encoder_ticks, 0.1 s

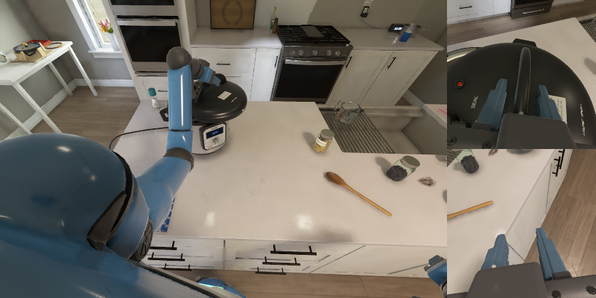R joints 26 -2 137 1 -85 0, 482 -404 1144, 69 -32 -65, -42 -91 0, 40. L joints 30 48 95 23 -96 -18, 699 472 1321, 76 -1 -65, -1 -100 0, 40. Torso joints 791. Base. Head 32 48. Camera 100 43 1715, 56 35 -75, 53 -85 0
2339,2020,3611,2054,1079,2045,40,2388,2590,3128,2310,951,1845,40,791,0,0,2048,2412,2596

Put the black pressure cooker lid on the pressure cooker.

2344,2018,3612,2058,1080,2043,40,2422,2619,3048,2296,1002,1835,30,791,0,0,2048,2411,2596
